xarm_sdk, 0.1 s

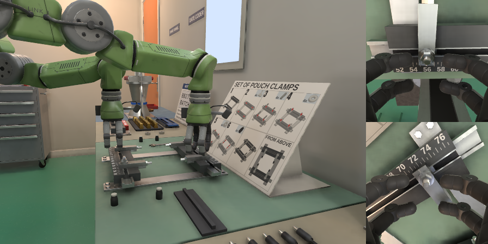R 601 -75 55, 0 0 -100, -57 -82 0, 34, tips 20 -27 133, 18 22 131, -18 22 130, -18 -22 130. L 368 78 54, 0 0 -100, -5 -100 0, 32, tips 18 24 131, 18 -24 130, -18 -24 130, -18 24 130. Base. Camera 323 -712 273, 33 93 -18, 94 -33 1
right.set_servo_cartesian([600.7, -74.9, 55.1, 179.8, 0.1, -34.5])
right.set_gripper_position(227)
right.move_thumb(19.6, -27.2, 132.5)
right.move_index(18.4, 22.4, 130.8)
right.move_middle(-18.4, 21.6, 130.1)
right.move_ring(-18.4, -21.5, 130.4)
left.set_servo_cartesian([368.4, 78.4, 53.9, -180.0, 0.1, -2.6])
left.set_gripper_position(215)
left.move_thumb(18.3, 24.2, 130.7)
left.move_index(18.4, -23.7, 130.4)
left.move_middle(-18.4, -24.2, 130.5)
left.move_ring(-18.4, 24.1, 130.1)
base.move(0.0, 0.0, 0.0)

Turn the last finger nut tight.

right.set_servo_cartesian([600.7, -74.6, 55.4, 179.8, 0.1, -34.5])
right.set_gripper_position(231)
right.move_thumb(18.5, -25.4, 131.0)
right.move_index(18.4, 24.0, 130.8)
right.move_middle(-18.4, 25.6, 130.2)
right.move_ring(-18.4, -25.6, 130.4)
left.set_servo_cartesian([368.3, 78.6, 53.8, -180.0, 0.1, -2.6])
left.set_gripper_position(218)
left.move_thumb(18.3, 24.1, 130.6)
left.move_index(18.4, -23.8, 130.3)
left.move_middle(-18.4, -23.4, 130.7)
left.move_ring(-18.4, 24.3, 130.1)
base.move(-0.1, 0.0, 0.0)
